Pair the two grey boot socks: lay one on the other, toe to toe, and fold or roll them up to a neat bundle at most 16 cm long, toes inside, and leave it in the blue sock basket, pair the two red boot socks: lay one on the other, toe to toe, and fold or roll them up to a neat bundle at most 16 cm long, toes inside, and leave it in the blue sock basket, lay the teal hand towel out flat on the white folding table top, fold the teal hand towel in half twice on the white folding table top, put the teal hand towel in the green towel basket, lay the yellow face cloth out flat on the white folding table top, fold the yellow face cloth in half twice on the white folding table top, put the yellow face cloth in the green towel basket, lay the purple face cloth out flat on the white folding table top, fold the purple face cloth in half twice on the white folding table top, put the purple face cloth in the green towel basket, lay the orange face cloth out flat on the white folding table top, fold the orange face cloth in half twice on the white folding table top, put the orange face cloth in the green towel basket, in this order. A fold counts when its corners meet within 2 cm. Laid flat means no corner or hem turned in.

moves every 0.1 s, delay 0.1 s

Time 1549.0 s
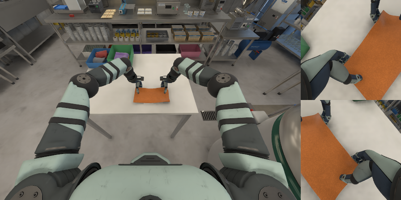C556 R521647372488590457481540590047t513510605i518569605m503570605r490570602e559569312 L474647373511590457478460411048t513491605i518430605m503430605r489430602e436570314 E500556

Lm500498500
hold
Lr500498500
L500499499m500499501
R500498499 L500498499
hold
R500498499
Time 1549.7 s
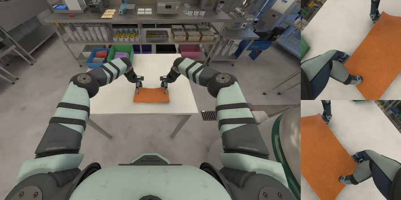C556 R521647372488590457481540590052t513507604i518571605m503572605r490572602e559569312 L474647373511590457478460411052t513493604i518429605m503428605r490428602e436570314 E500556

R500498498 L500498498r500501500
R500498498
R500498498
R500498499 L499498499
hold
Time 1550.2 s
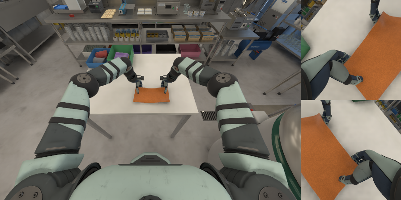C556 R521646372488590457481540590052t513507604i518571605m503572605r489572602e559568312 L475646373511590457478460411052t513493604i518429605m503428606r490428602e436569314 E500556

Lm500500499
R500498498 L500499498
hold
R500499498
hold
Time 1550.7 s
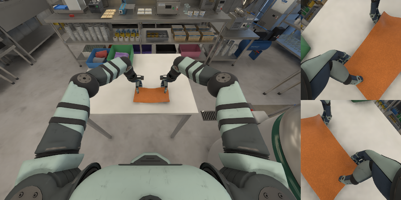C556 R521646372488590457481540590052t513507604i518571605m503572605r489572602e559568312 L474646374511590457478460411052t513493604i518429605m503428605r490428602e437569314 E500556

hold
R500499501 L500499500
R500499503 L500499503
R500499504 L500499504
R500499504 L499500504
R500499504 L500500504
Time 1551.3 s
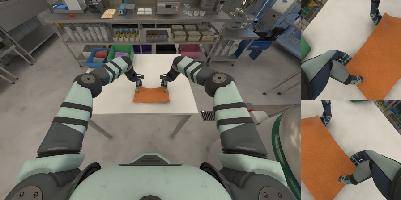C556 R521646374488590457481540590052t513507604i518571605m503572605r489572602e556569312 L474646376511590457478460411052t513493604i518429605m503428605r490428602e439570314 E500556

R500499504501499500500 L500499503
R500496502503499499500 L500496501502500500500
R499493500505498499500e505500500 L500492500505501501500e494499500
R500491499507498499500 L499490499507502501500
R500491499507498499500 L500490498507502501500
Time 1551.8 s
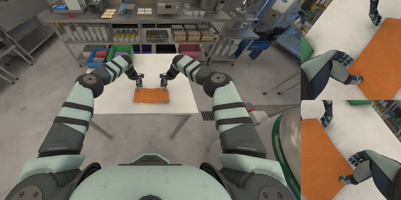C556 R521644376490592462479536591052t513507604i518571605m503572605r490572602e555568312 L475644378510592461478464409052t513493604i518429605m503428605r490428602e441570314 E500556

R499491500507498499500 L500490499506502501500
R499491499507497499500 L500490499506502501500
R502491497508496500500 L501491497507505501500
R503489494509495501500 L502490494509508500500
R504489491510494501500 L503489492509509500500
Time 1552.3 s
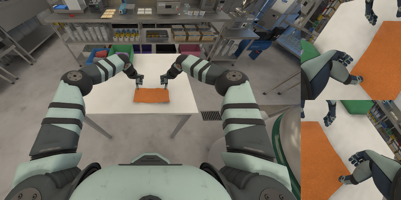C556 R522639377493596474474523594052t513507604i518571605m503572605r490572602e564565311 L475639378506596472472475407052t513493604i518429605m503428605r490428602e432566313 E500556

R504488491510493501500 L502489492509509500500
R504489491510493502500 L502491492508510501500
R503490492509494502500 L502491493507509501500
R502493495506496501500 L502494495505506500500
hold
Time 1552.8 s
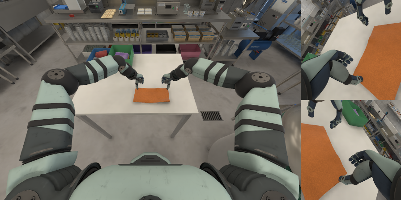C556 R523634374493599491463506593052t513507604i518571605m503572605r490572602e578562306 L476635375502599486457488410052t513493604i518429605m503428605r490428602e422562311 E500556

hold
R500500499 L499500499
hold
hold
R501499497501500500500t500498500i500502500m500502500r500502500 L501499498500501500500t500503500i500496500m500497500r500497500
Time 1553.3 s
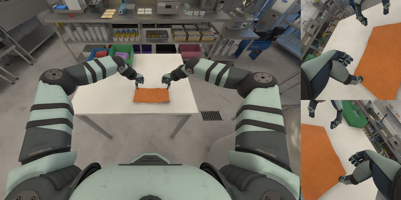C556 R523634374493599491463505593052t513507604i518571605m503572605r490572602e579562305 L476635375502599487456489411052t513493604i518429605m503428605r490428602e421562310 E500556

R502498495502500500500 L503499498501504500500t500506500i500493500m500494500r500493500
R504498493503500500500r500502500 L506499497502508500500t500510500i500490500m500491500r500490500
R506497490505500500500 L509499496503512500500t500509500i500491500m500491500r500491500
R507496486507500500500 L511499495504515499500e500506501
R507495484507499499500 L513499494505517499500
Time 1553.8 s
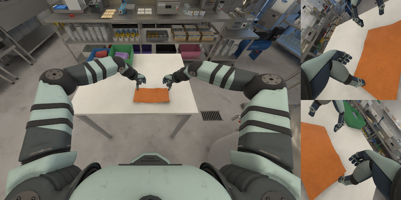C556 R525633371493600497463500593056t513505605i518573605m503574605r489574602e583562303 L479634375500600490445492417073t512503604i518418605m503418605r489418602e421562310 E500556

R508496484507499499500e518503489 L513499493505518499500
R507496484507499500500e519505488 L513499493505519499500
R507498484507499500500 L512500494504519499500
R506498484507499500500 L512500494503518500500
R506499484507499501500 L512501493502518500500
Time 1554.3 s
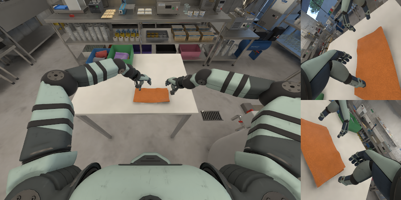C556 R529632363494599510461488591056t513505605i518573605m503574605r489574602e593563296 L486635372500600498420499440076t512505604i518417605m503417605r489417602e421563311 E500556

R506500483507499502500 L513501492501519500500
R506500483507498503500 L513503492500518500500
R506500484507498504500 L513505492500518500500
R505501484506498504500 L512507491500518500500
R505501483506498503500 L512507492500519500500
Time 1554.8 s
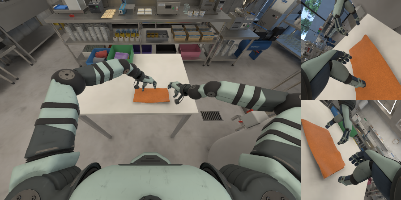C556 R532632356489597523459474588056t513505605i518573605m503574605r489574602e603566288 L493637369499600500405499470076t512505604i518417605m503417605r489417602e427563312 E500556

R505500483507498503500 L509508493500519500500
R505501482507497503500 L507508494500518500500
R504502480507497504500 L504508496500514500500
R502503478509498505500 L501508498500510500500
R499505475510498506500 L499509498500505500500
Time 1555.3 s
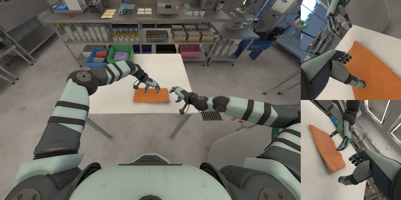C556 R534632346482592534458461582056t513505605i518573605m503574605r489574602e611572277 L497641366499600500400499500076t512505604i518417605m503417605r489416602e437566314 E500556

R497506473511498506500 L499510498500502500500
R495506473511498506500 L499510499
R495506475509499505500 L499508499
R496505482507500504500 L499506499500500500500
R497503489505500502500 L499503499
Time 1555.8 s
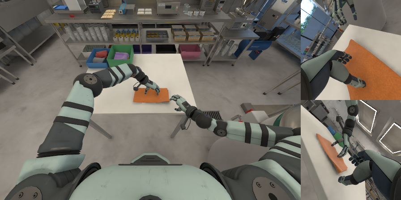C556 R532636334472583549460444572056t513505605i518573605m503574605r489574602e616582267 L497646366498600500400498504076t512505604i518417605m503417605r489416602e439569314 E500556

R498501494 L499501499
hold
R499499499
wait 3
R498499500
L498499499
R498499500
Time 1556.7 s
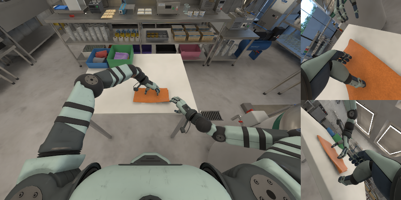C556 R532636332471581551460441571056t513505605i518573605m503574605r489574602e615585267 L497647366498600500400498504076t512505604i518417605m503417605r489416602e440570314 E500556

hold
hold
hold
L500501499
L500503499
L499505499500501500500
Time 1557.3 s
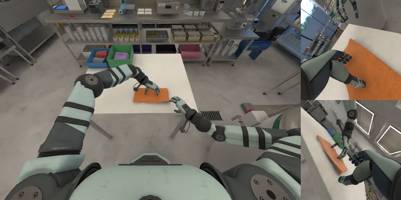C556 R532636333471581551460441571056t513505605i518573605m503574605r489574602e615585267 L497647367498600500400498504076t512505604i518417605m503417605r489416602e440570314 E500556

L499505499
L499505498
L499505498
L499504498
L499498498i499500500
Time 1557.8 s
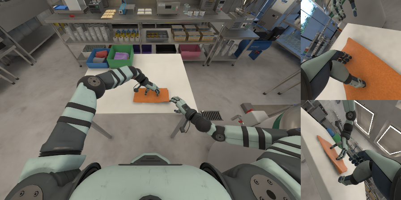C556 R532636333471581551460441571056t513505605i518573605m503574605r489574602e615585267 L497650367499600500400499505076t512505604i518417605m503417605r489416602e441572315 E500556

Lm500500501
hold
L499500499
hold
Lm501500500
hold
Li500501501
L499501498500500499500
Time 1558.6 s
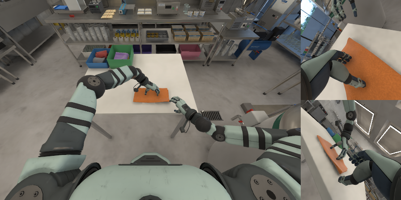C556 R532636333471581551460441571056t513505605i518573605m503574605r489574602e615585267 L497649367498600500400498505076t512505604i517417605m504417605r489416602e441572315 E500556

Lm500501500
L498501498500500499500i501501500
L499501498500500499500
hold
hold
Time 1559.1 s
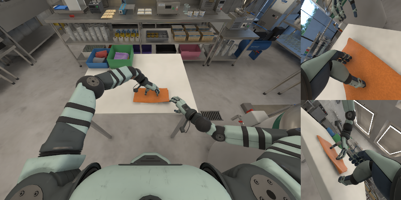C556 R532636333471581551460441571056t513505605i518573605m503574605r489574602e615585267 L497650367500600500400500505075t512505604i518418606m504417605r489416602e440572315 E500556

L499500498500498500500t501500500i500498500m500499500r500499500
L499500498500496500500t501502500i500497500m500497500r500498500
L499500497500493500500
L499500496500491500500i500498499
L499500496500488500500m500498500
L499500496500486500500
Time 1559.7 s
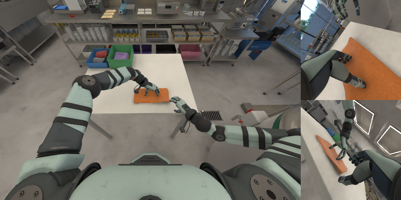C556 R532636333471581551460441571056t513505605i518573605m503574605r489574602e615585267 L497650366500600500400500496078t512506604i518415606m504416605r489415602e436572314 E500556

L499500496500485500500t501501500i500497499
L499500496500485500500
L499500496500485500500i500496498
L499500495500485500500i499497498
L499500495500485500500i499497498m499499500
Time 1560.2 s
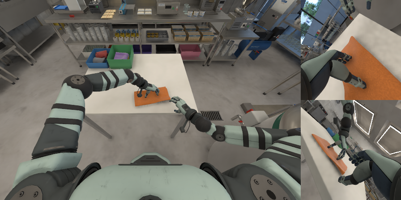C556 R532636333471581551460441571056t513505605i518573605m503574605r489574602e615585267 L497649364501600500405501470079t512507604i518416606m504414605r489415602e429571314 E500556

L499500496500485500500i500496497
L499500496501484500500i500496497
L499500496501484500500i500496497e495504499
L499500495500485500500i500498499e495505499
L500500495500486500500t502501500i500501502
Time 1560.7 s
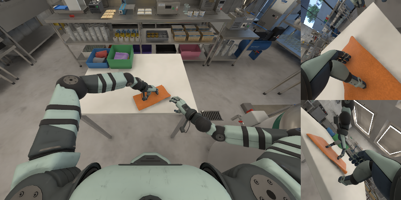C556 R532636333471581551460441571056t513505605i518573605m503574605r489574602e615585267 L497649363501600501417501445081t512507604i517413603m503414605r489415602e425571313 E500556

L500500496500486500500i500503502
L499500496500485500500m500501500
L499500495500485500500
L500500495500485500500t501500500
L500500496500486500500
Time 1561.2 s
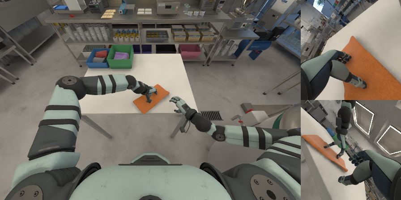C556 R532636333471581551460441571056t513505605i518573605m503574605r489574602e615585267 L497649361501600501434501425080t513507604i517414605m503414605r489415602e424571313 E500556

L500500496500486500500
L500500495500485500500i501501501
L499500495501485500500
L499500496501486500500t500499500e509505503
L500500496500485500500e512506502
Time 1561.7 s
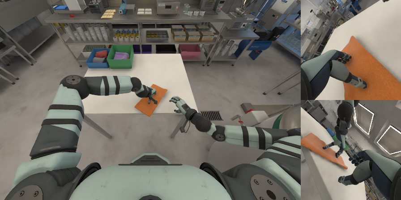C556 R532636333471581551460441571056t513505605i518573605m503574605r489574602e615585267 L497649359501600501457501410080t513507604i518414605m503414605r489415602e428571313 E500556

L500501495500485500500i500501500
L500500495500485500500
L499500495500485500500t500501500
L499500496500486500500
L500500496500487501500i499501500m500501501
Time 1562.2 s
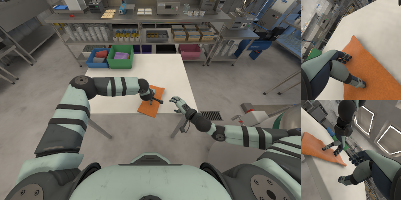C556 R532636333471581551460441571056t513505605i518573605m503574605r489574602e615585267 L498649357501600502482502402079t512506604i518415605m503415605r489415602e435572314 E500556

L499500497500488501500
L500500497500492500500t501500500i499500500
L499500498500495500500
hold
Lm500500499
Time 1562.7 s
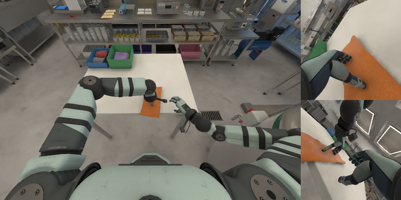C556 R532636333471581551461441571056t513505605i518573605m503574605r489574602e615585267 L498649356500600502500502400079t512507604i517415605m503415606r489415602e441573315 E500556

Lt501499500
hold
hold
L500500498500499500500
L500501498500498500500
L500501499500497500500i501500500
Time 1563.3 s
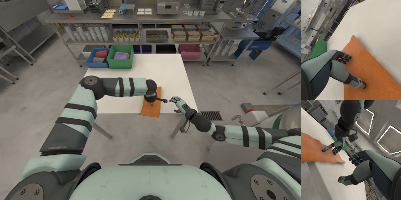C556 R532636333471581551460441571056t513505605i518573605m503574605r489574602e615585267 L498649356500600502501502400079t512506604i517415605m503415605r489415602e442573315 E500556

L499500499500497500500t501500500
L499500499500496500500
L499501499500496500500
L499501498500496500500t502499500m499500501e508497500
L498500498500496500500e507496500
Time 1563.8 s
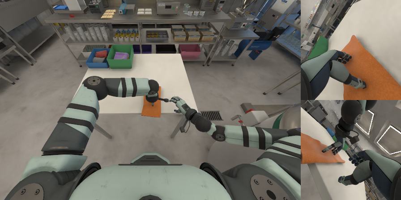C556 R532636333471581551460441571056t513505605i518573605m503574605r489574602e615585267 L498649355500600501507501400079t512507604i518415605m504415605r489415602e444573315 E500556

L498500499500495500500e508496499
L498501499500495500500t501499500e508495498
L499500499500496500500t501497500i499500500e509494499
L499500499500496500500t501497501m499501500e508496499
Lt501497501e505498499
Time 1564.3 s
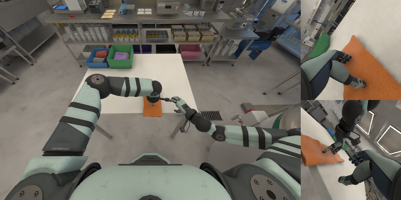C556 R532636333471581551461441571056t513505605i518573605m503574605r489574602e615585268 L498650355500600501515501401078t513505604i518415605m503414606r489415602e448570314 E500556

hold
hold
L497494500e500492499
L497488500500499500500e502484498
L498489500e501487498
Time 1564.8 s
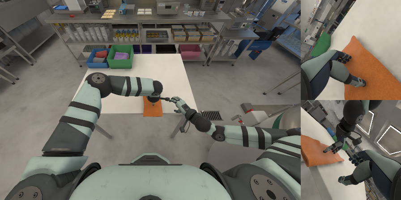C556 R532636333471581551460441571056t513505605i518573605m503574605r489574602e615585268 L497648355500600501516501401076t514503605i517415605m503415606r489415602e449568314 E500556

Lt499503500m501500500
hold
hold
hold
hold
hold
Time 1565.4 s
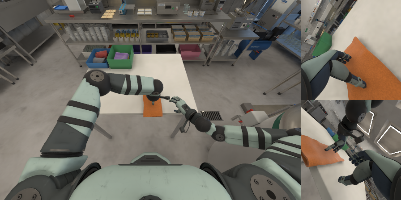C556 R532636333471581551460441571056t513505605i518573605m503574605r489574602e615585268 L497646355500600501517501401079t513506605i517415605m504415606r489415602e450565314 E500556

Le496510501
Le495515502
L498498499500501500500t500498500i501504500m500502500r500502500
R498499498 L499495499501503500500t500494500i501507500m500506500r500506500
R497500496501500500500 L499491498502506500500t500491500i500509500m500509500r500509500
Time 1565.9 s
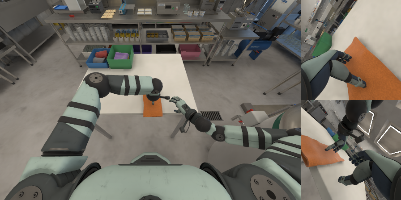C556 R532636333471581551460441571056t513505605i518573605m503574605r489574602e615585267 L497646355500600501516501401076t513505605i518417605m504416606r489416602e448568314 E500556

R495501495 L499486497503510500500t500491500i500504500m500505500r500504500e489485499
R493502494502500501500 L498485495505513499500t500497500i500505500m500504500r500504500e485483499
R492502495 L496489492508514499500t500501500i500501500m500500499r500504500e479490499
R491502495502500501500 L495494489510515498500t500493500i500506500m500503499e474497499
R490501495 L494496486511516497500t500501500i500501500m500501500r500500499e471498498
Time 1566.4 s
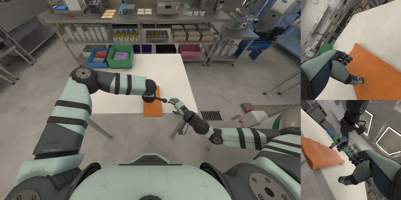C556 R529637331470579553461439569056t513505605i518573605m503574605r489574602e614588269 L497640354502599511496511401061t513497605i518425605m504424605r490424602e441562314 E500556

R490502495501500501500 L492497484511516497500t499500500r500501500
R490501495502500501500 L491498482511516497500t500489499i500507500m500505500
R490501495 L491498480511515497500t500501500i500499500m500501500
R490501495 L492499479510514497500t500500499i500501500m500501500
R490502495501500500500 L493499481509513497500t500505500i500496500
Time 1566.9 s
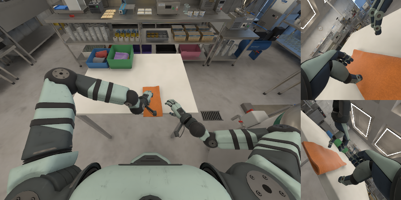C556 R524638329469578555462437568056t513505605i518573605m503574605r489574602e611592273 L494639345512595529469532410051t513491605i518429606m504427605r490426602e424561312 E500556

R491502495502500501500 L495500483508510497500
R492502496 L496499486507506497500t500501500e485503495
R493501496501500501500 L499501486506504497500e496506499
R493501495502500501500 L499501487506504497500e505504503
R493502495 L499499488506503497500e513506506
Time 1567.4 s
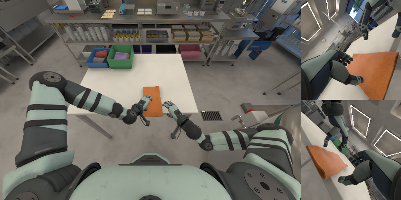C556 R520639327468576557463435566056t513505605i518573605m503574605r489574602e608597276 L492639338520590539459544420056t513495605i518427606m504427605r490426602e414562309 E500556

R492502495 L498498489505502496500e518513507
R492502495501500500500 L498500488505501496500e515527509
R492502495 L500501487505501496500e502545502
R493502495501500501500e493511503 L498502488505501497500e485557494
R492500495502500501500e491507503 L498501488505501497500e475560484
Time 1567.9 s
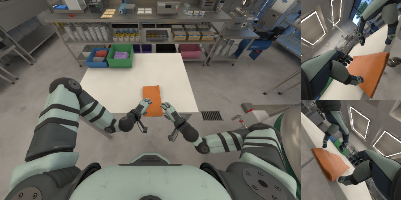C556 R516638325467575558463434565056t513505605i518573605m503574605r489574602e604601278 L491638332526585545459552425056t513495605i518427606m504427605r490426602e420571312 E500556

R491501494 L496500489506500497500e471561476
R489506492502501501500 L496505484508501495500e471567465
R487508490503501502500 L495508479512502493500e474567455
R487512491503500502500e488524493 L495513481513501493500e483552459
R492517494504500502500e492520490 L497518489511501495500e491534470
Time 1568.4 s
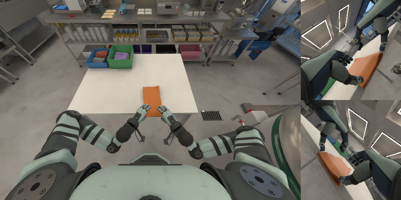C556 R511643322466572561465430562056t513505605i518573605m503574605r489574602e599611279 L489643324533577555462564433056t513495605i518427606m504427605r490426602e406606297 E500556

R496521498504500502500e493515493 L501521495508501496500e496522479
R498524501503500502500 L502525498506501497500e498519482
R498521501502500501500 L501521499504500497500e500516485
R499515500 L500515499e500511489
R500508499501500500500 L500508499e500505494
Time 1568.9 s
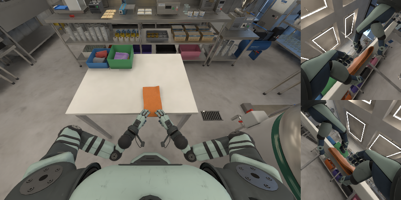C556 R509654322464567564467426559056t513505605i518573605m503574605r489574602e594619276 L489654322538567564466574442056t513495605i518427606m504427605r490426602e403620285 E500556

R500503499
hold
hold
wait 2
L501499499
R501500499
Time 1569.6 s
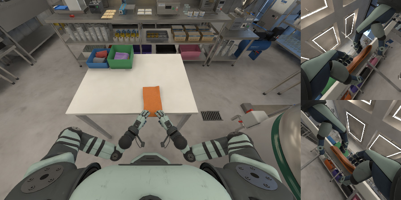C556 R509655322464567565467426558056t513505605i518573605m503574605r489574602e593620276 L489656323538567564466574442056t513495605i518427606m504427605r490426602e403621283 E500556

L501500500
hold
hold
R500499500
R500499503 L500499502501500500500
R500499507500501501500 L500499505501499500500e499501498
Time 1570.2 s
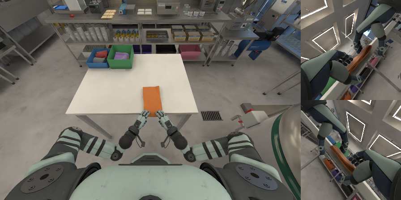C556 R509656322464567565467426558056t513505605i518573605m503574605r489574602e594620276 L489656323538567564466574442056t513495605i518427606m504427605r490426602e404621284 E500556

R500499508 L500499507e498503496
R500499508 L500499506500499500500e498503496
R500500505 L500500504e499502496
R500502501 L500502502e499502495
R500503499 L500503500e499503494
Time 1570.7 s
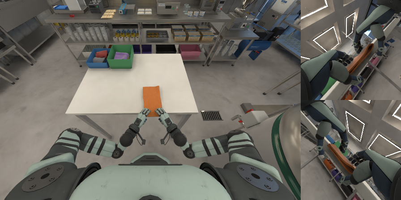C556 R509655326464567565468426559056t513505605i518573605m503574605r489574602e593619277 L489655326537567565467574442056t513495605i518427606m504427605r490426602e403622282 E500556

R500503500 L500502500e499504495
R500502501 L500502500
R500500502 L500500502
R500499503 L500499503
R500500503m500500501 L500500503
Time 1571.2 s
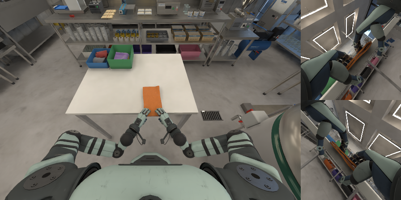C556 R509656327464567565468425559056t513505605i518573605m503574605r489574602e593619278 L489656327537567565467574442056t513495605i518426606m504426605r490426602e403623280 E500556

R500500502 L500500502
R500499502i499500501 L500499502
Rm500499500
hold
hold
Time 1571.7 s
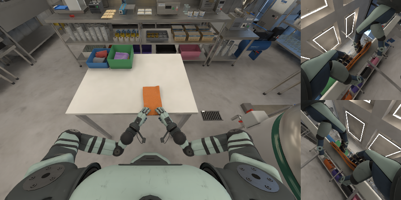C556 R509656328464567565468425559056t513505604i517574606m503574606r489574602e593618278 L489656328537567565467574442056t513495605i518426606m504426605r490426602e403623281 E500556

hold
R499499500500501500500t500502500i501501500m500498500r500498500 L501499500t500499500i500501500m500502500r500501500
R498498501t500505500i501498499m500495500r500495500 L502498501t500495500i500504500m500505500r500505500
R497498502m500495500 L502497502
R497497502t500505500i500497500m500495500r500495500 L502497501i500504500m500505500r500505500
R497497501t500504500i500495500m500495500r500495500 L502497501t500496500i500505500m500505500r500505500
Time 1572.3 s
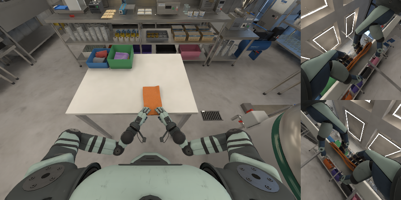C556 R509656329465567565469426559049t513509605i518572605m503570605r489570602e592619279 L490656329537567565467574442048t513491605i518430606m504431605r490430602e403623282 E500556

R497497501t500504500i500495500m500495500r500495500 L502497502t500496500m500505500r500505500
R497498501t500504500i500495500m500495500r500495500 L503497502500499500500t500496500i500505500m500505500r500505500
R498498501t500504500i500495500m500495500r500495500 Lt500496500i500505500m500505500r500505500
R499497500t500504500i500495500m500495500r500495500 L501497499t500496500i500506500m500505500r500505500
R500496498t500504500i500495500m500495500r500495500 L500496498t500496500i500506500m500505500r500505500
